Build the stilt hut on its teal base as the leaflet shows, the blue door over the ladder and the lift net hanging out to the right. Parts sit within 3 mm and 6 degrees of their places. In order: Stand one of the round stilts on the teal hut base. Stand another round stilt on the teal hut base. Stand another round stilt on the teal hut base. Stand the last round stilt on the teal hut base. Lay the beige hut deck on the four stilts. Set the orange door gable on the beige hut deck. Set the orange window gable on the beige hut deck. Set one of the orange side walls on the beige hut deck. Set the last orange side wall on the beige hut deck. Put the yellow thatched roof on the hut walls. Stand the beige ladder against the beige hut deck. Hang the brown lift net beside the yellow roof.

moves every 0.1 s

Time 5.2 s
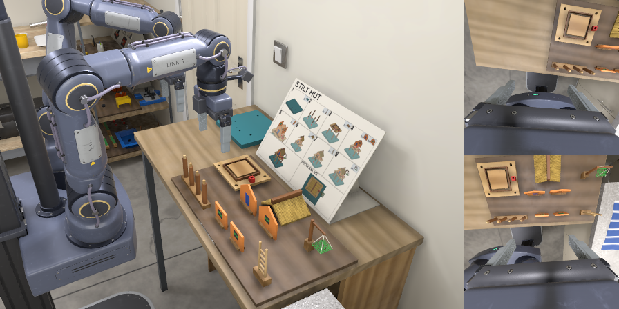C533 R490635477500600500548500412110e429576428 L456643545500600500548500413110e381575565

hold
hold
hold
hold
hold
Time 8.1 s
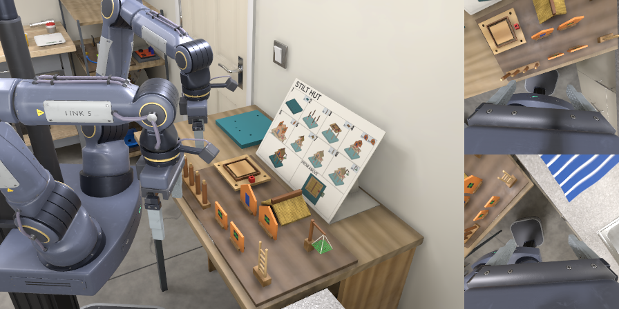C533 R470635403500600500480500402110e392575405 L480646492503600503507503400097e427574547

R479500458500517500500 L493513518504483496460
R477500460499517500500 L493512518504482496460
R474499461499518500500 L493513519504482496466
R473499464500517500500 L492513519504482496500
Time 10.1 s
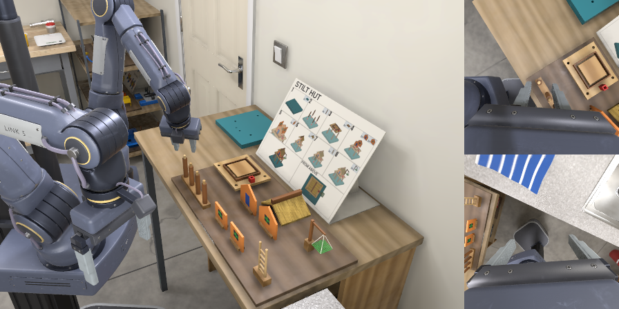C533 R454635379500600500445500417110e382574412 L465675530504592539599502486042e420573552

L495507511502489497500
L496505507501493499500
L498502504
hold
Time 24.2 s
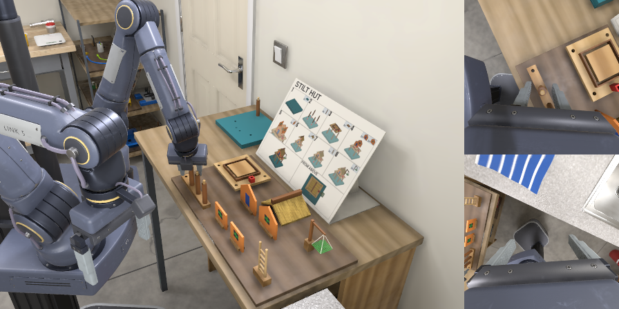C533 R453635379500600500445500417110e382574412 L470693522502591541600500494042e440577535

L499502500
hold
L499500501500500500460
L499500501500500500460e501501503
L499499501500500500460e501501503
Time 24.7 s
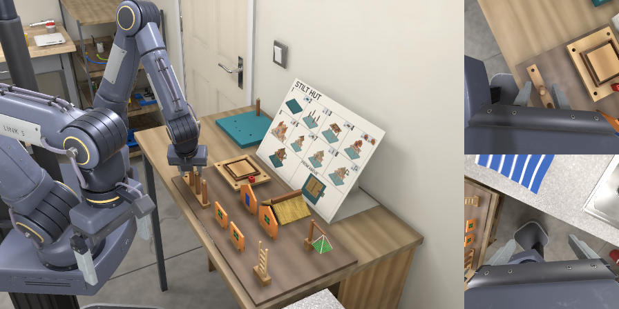C533 R453635379500600500445500417110e382574412 L470693522502591541600500494037e440577536

L499499501e500501502
L499499501500499500471
hold
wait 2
L499500500
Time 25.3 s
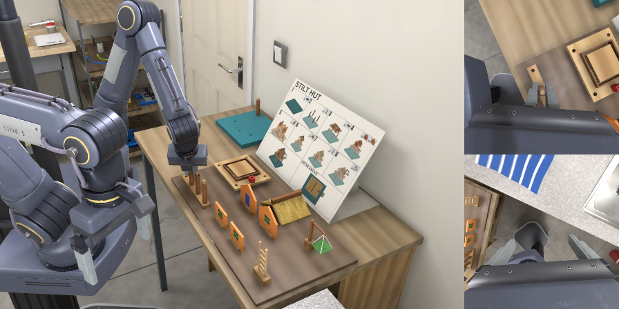C533 R453635379500600500445500417110e382574412 L470692522502591541600500495014e440577536

hold
hold
hold
L499491501
L499482501
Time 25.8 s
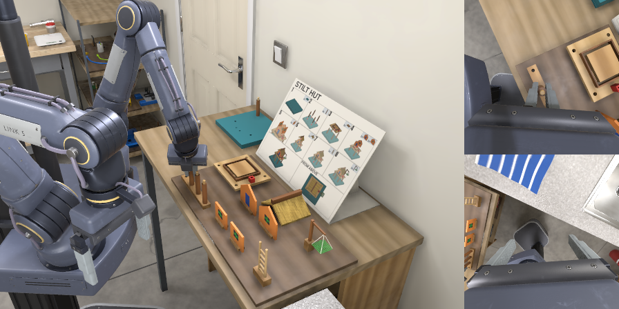C533 R453635379500600500445500417110e382574412 L470691522502591541600500495014e439577537

L501474504500501500500
L504473509501503500500
L513480523501508500500
L523490537500513500500
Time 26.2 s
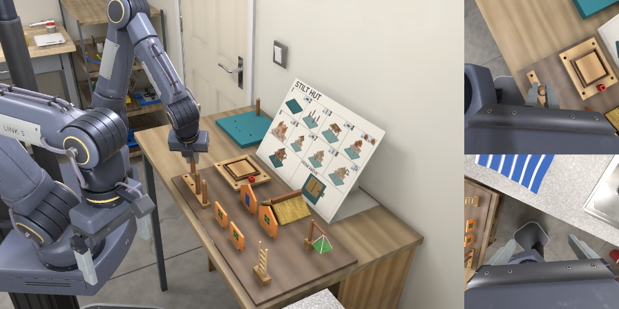C533 R453635379500600500445500417110e382574412 L473681526504591541599500489014e432575544

L529498546500516500500
L530502546500516499500
L531503545500515499500
L532502545501515499500
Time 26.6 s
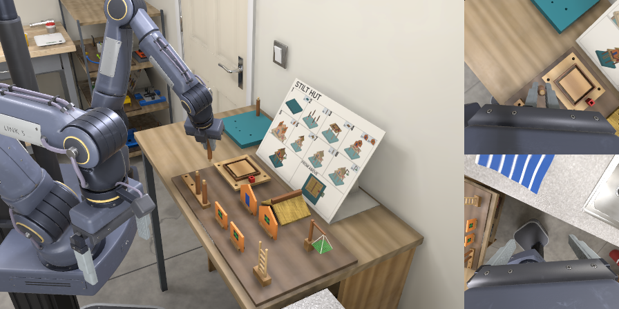C533 R453635379500600500445500417110e382574412 L486682545513591539595500467014e429575552

L533502544501515499500
L533503543500515499500
L533503544500515500500
L533502544500515500500
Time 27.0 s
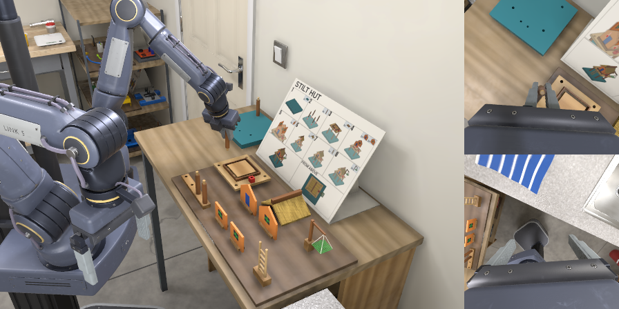C533 R453635379500600500445500417110e382574412 L500683564521591535585501447014e431577556

L534502542500514499500
L534503541500513499500
L535503542501513499500
L535502542501513499500
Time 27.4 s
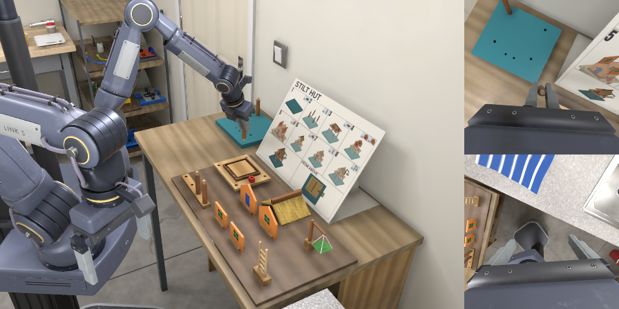C533 R453635379500600500445500417110e382574412 L515684582528591531573501432014e438581561

L534502540500513499500
L534502540500513500500
L535502540500513500500
L535502538500512499500
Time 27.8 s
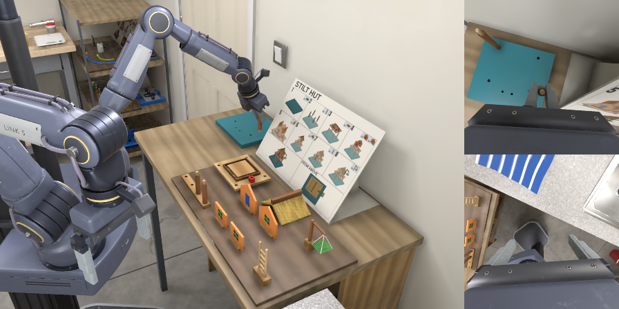C533 R453635379500600500445500417110e382574412 L530685599533591525559501419014e446590570

L532503535500510499500
L527504530500509499500
L519506521500507499500
L511507512500504500500
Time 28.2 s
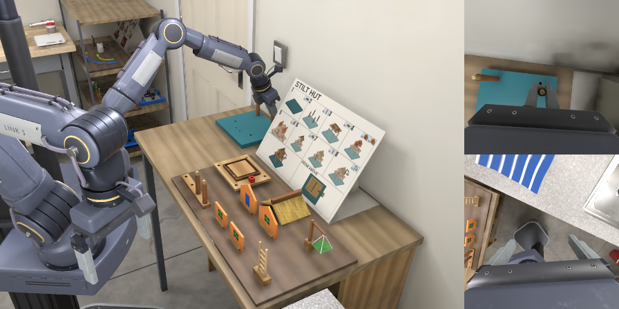C533 R453635379500600500445500417110e382574412 L542688612536591520548500412014e453601578

L504504504
hold
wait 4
L499499499
hold
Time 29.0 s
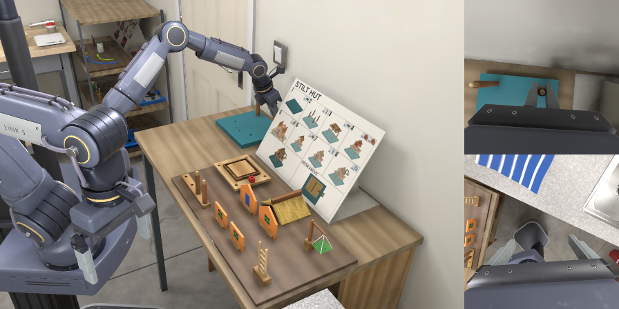C533 R453635379500600500445500417110e382574412 L543689613536591520547500412014e454603579

L499499499
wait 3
L499502499
L499504499500501499500
L499505500
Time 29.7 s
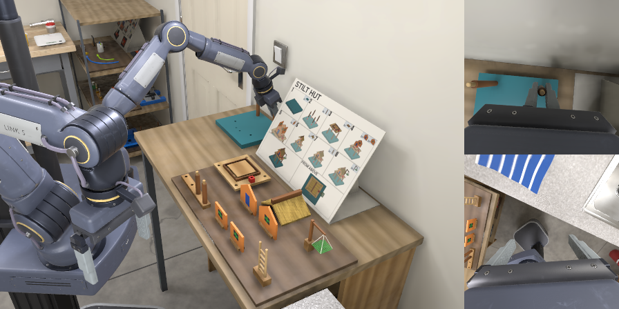C533 R453635379500600500445500417110e382574412 L544690612537591519546500411014e454603579

L499505500
L499506500
L498506500
L498505500
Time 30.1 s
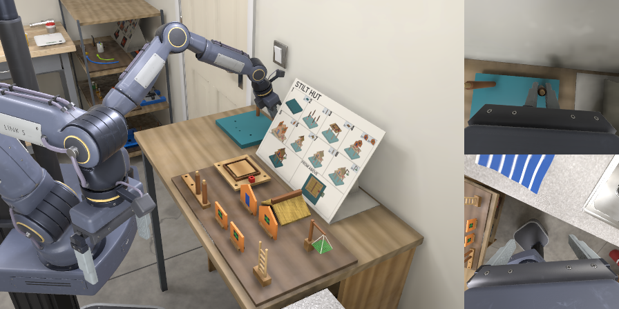C533 R453635379500600500445500417110e382574412 L543693613537591519546500411014e455604580

L499503500
hold
L499500500
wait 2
L499499500500500500520
hold
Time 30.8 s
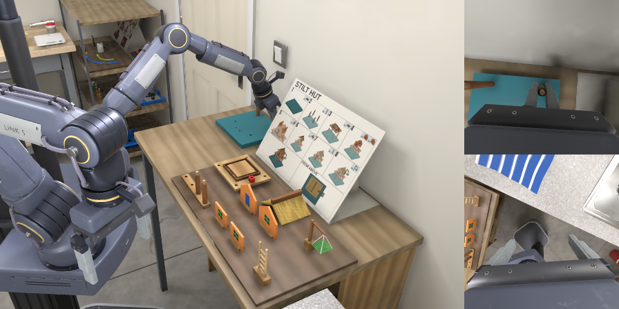C533 R453635379500600500445500417110e382574412 L543694613537591519546500411014e455604580

hold
hold
hold
hold
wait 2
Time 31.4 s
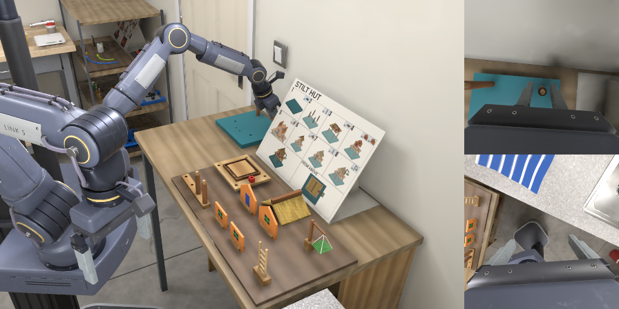C533 R453635379500600500445500417110e382574412 L543694613537591519546500411034e455604580

L499488500
L499475500500500500508e492492500
L498464499e489488498
L496463497e489487496
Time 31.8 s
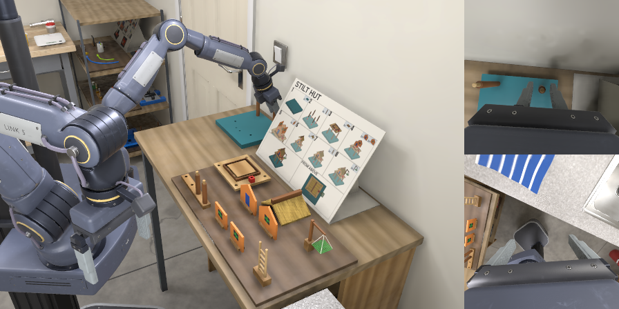C533 R453635379500600500445500417110e382574412 L543685613537591519546500411034e453601580

L487469482500504501500
L475480467501509503500
L467490457501511505500
L465496453500512506500
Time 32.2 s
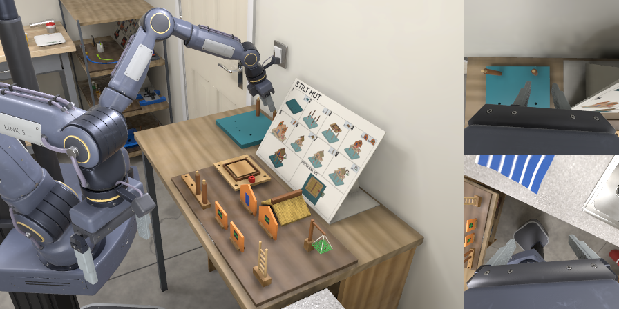C533 R453635379500600500445500417110e382574412 L533676599535592516535503406042e441589574

L465499452500512506500
L465500451500513506500
L464500451500513506500
L465500451500513506500
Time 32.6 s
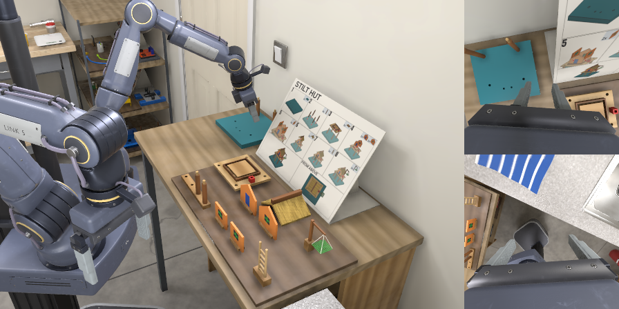C533 R453635379500600500445500417110e382574412 L520676581530595511519505402042e433583570

L465499449500514506500
L466499451500514507500
L467500451500514507500
L467500450499514507500
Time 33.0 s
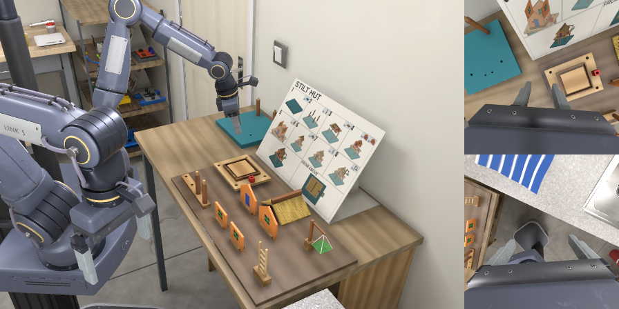C533 R453635379500600500445500417110e382574412 L505676560523597506497507400042e425579566

L468499451499514507500
L468499449500515507500
L469499450500515507500
L469499449500516507500
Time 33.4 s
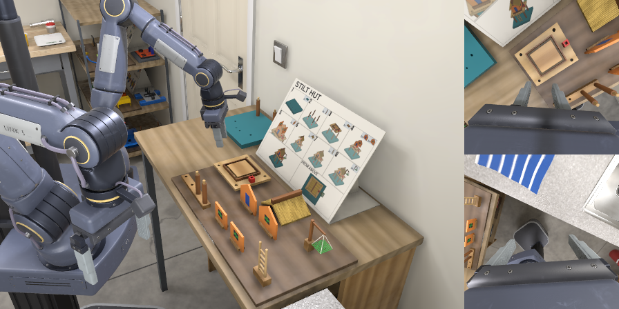C533 R453635379500600500445500417110e382574412 L492675539515599502476506403042e422577564

L470499448500516507500
L471499449500516507500
L474500453500515507500
L477502458499513506500e520504496
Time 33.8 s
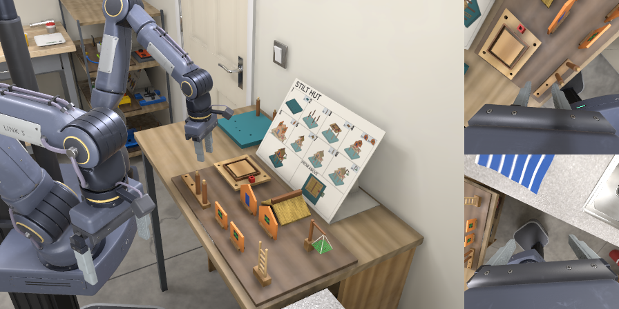C533 R453635379500600500445500417110e382574412 L480675517505600501453503412042e426577561

L484506470499509505500
L491509484500505503500
L496506494
L498502499
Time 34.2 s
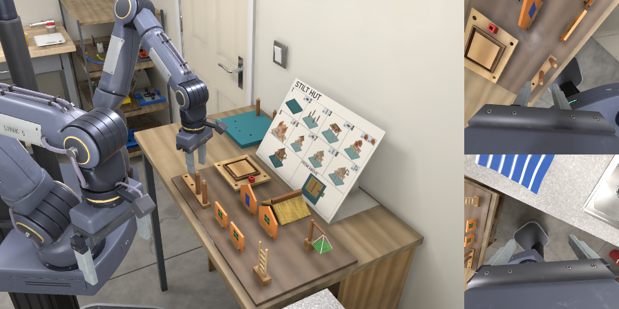C533 R453635379500600500445500417110e382574412 L475678509500600501445501416042e432579560

L499500501499500500500
hold
hold
L499499500
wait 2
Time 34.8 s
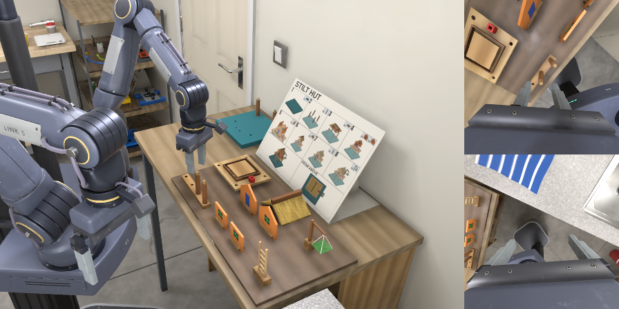C533 R453635379500600500445500417110e382574412 L475678509500600500445500416042e432578560

L499499501
hold
L499500501
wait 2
L499510501
L499521501
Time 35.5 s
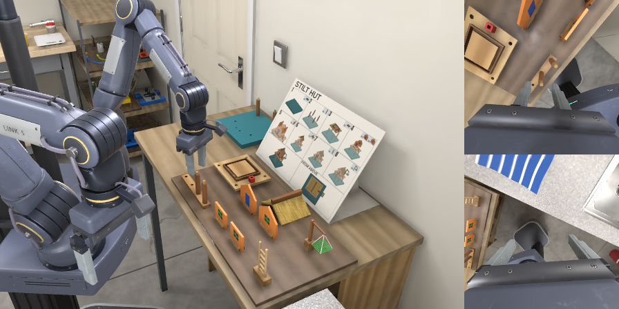C533 R453635379500600500445500417110e382574412 L475681509500600500445500416042e433579560

L499528501
L499527500
L499522500
L499515500
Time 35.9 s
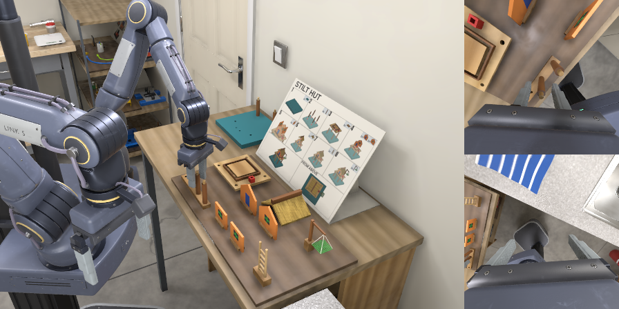C533 R453635379500600500445500417110e382574412 L475692509500600500445500416042e442582558

L499507501
hold
hold
L499499500500500500460
L499499500500500500460
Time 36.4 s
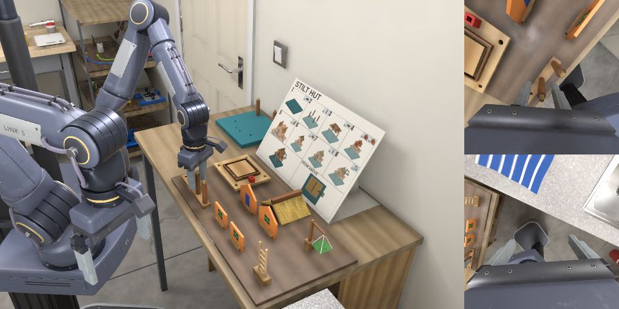C533 R453635379500600500445500417110e382574412 L475693509500600500445500416042e443582557

L499499500500500500460
L499499501500500500465
hold
hold
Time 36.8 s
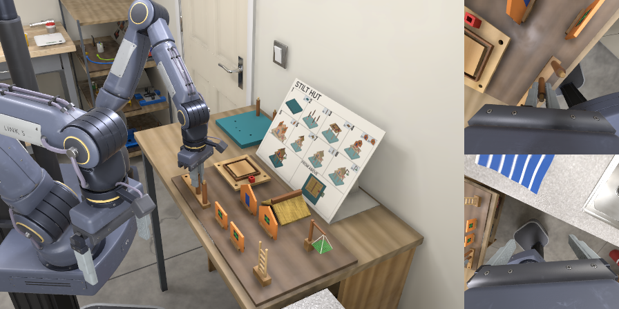C533 R453635379500600500445500417110e382574412 L475693509500600500445500416014e442582558

L499500500
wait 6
L499500501
hold
hold
L499492501
L499482502
L500475506
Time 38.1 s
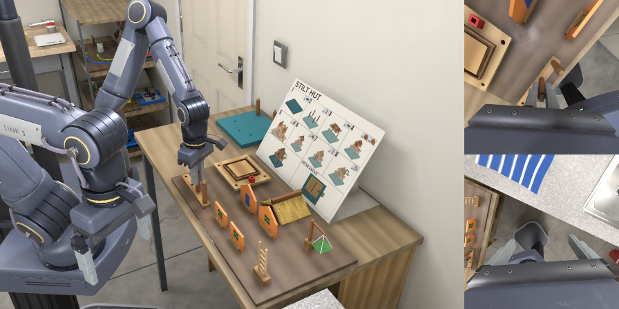C533 R453635379500600500445500417110e382574412 L475688509500600500445500416014e437580559

L502474515500498500500
L506480531500496500500
L510489545500494500500
L512497553500493500500
